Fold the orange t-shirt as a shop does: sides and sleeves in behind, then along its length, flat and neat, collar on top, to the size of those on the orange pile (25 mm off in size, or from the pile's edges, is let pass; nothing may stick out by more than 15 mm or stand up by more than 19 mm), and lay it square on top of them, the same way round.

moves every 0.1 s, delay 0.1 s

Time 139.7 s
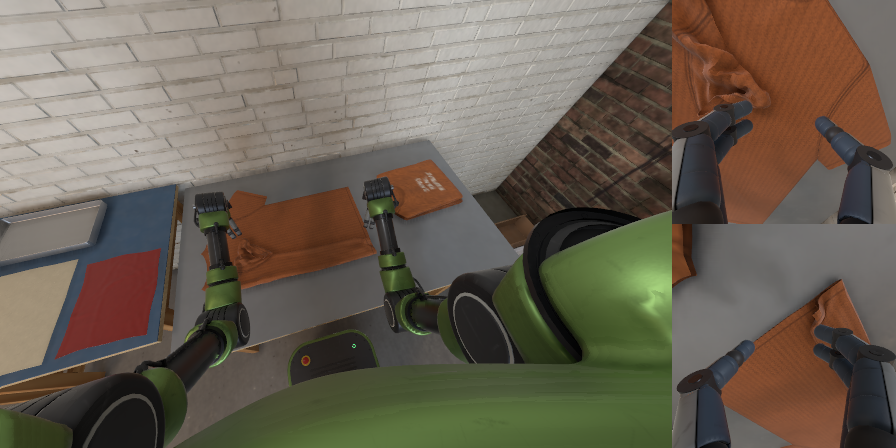C558 R538688378498600493474493404066t500458646i512541646m488541647e549654282 L402688367499600502441497581069t500544646i512458647m488458647e435648271 E485558

L529499475511508503500
L530500474511508503500
L530501473511509504500
L530502473510509504500
L529504473510509505500
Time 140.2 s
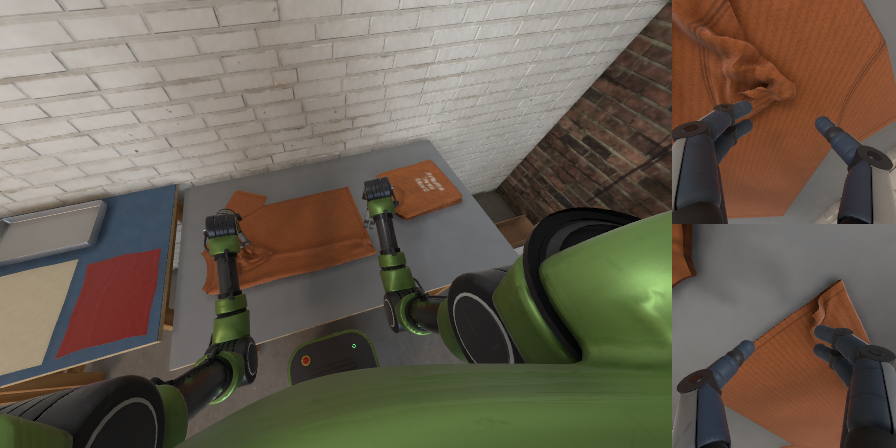C558 R538688378498600493474493404066t500458646i512541646m488541647e549654283 L413688358495598517451483585069t500544646i512457647m488457647e442655253 E485558

L528506473509509505500
L527508475509508504500
L524508477508508504500
L519508482507506503500
L514506486505505502500
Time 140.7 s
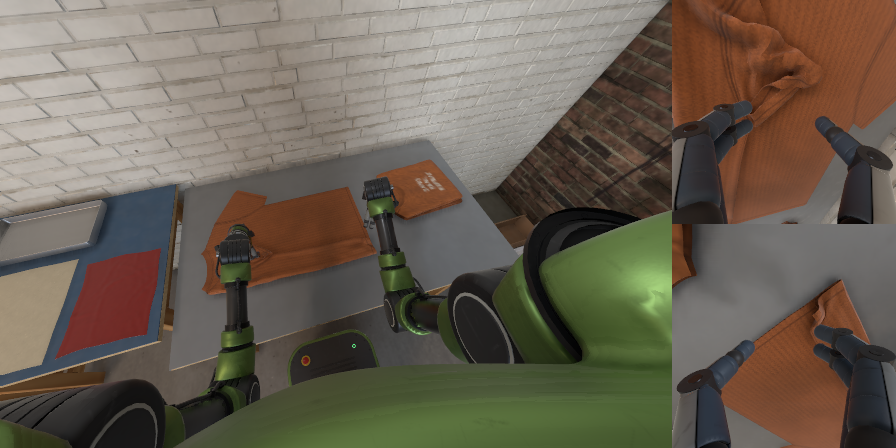C558 R538688378498600493474493404066t500458646i512541646m488541647e549654283 L423691349492595529462470588069t500544646i512457647m488457647e446657234 E485558

L509504491
hold
hold
hold
hold
L497499497500499500500
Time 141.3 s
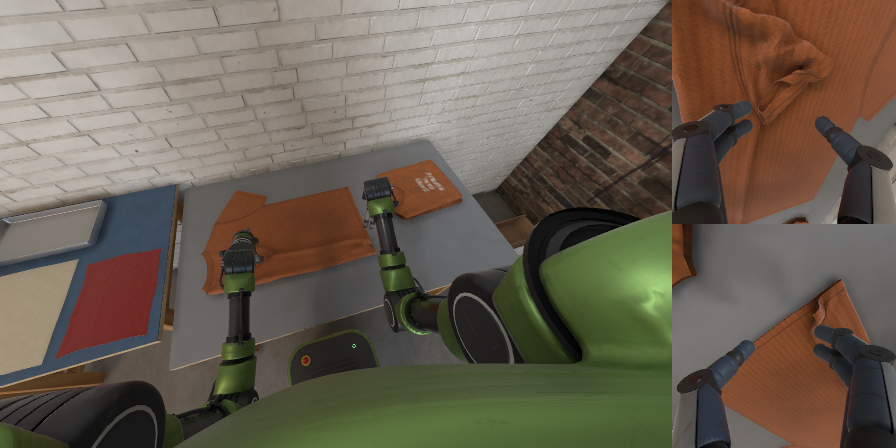C558 R538688378498600493474493404066t500458646i512541646m488541647e549654283 L426692346492594533466466588069t500544646i512457647m488457647e447656227 E485558

L493499495500497501500
L487500493500494501500
L483500491500492501500
L478500489500490501500
L475500487500489501500
